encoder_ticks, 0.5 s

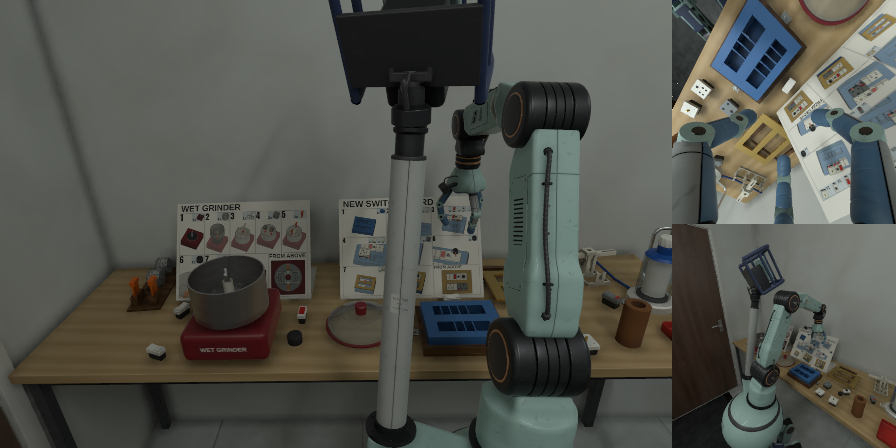R joints -25 6 92 -5 71 -7, 409 180 265, -1 0 -100, 84 55 -1, 70, tips 0 -43 146, 38 21 146, -37 21 146. Torso joints 161. Base. Camera -633 49 724, 82 39 -41, 41 -91 -5
1766,2122,3100,1993,2860,1967,70,0,-43,146,38,21,146,-37,21,146,161,0,0,2048

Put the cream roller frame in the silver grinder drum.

1764,2121,3101,1992,2860,1968,70,0,-44,146,38,22,146,-37,21,146,161,38,-69,2034
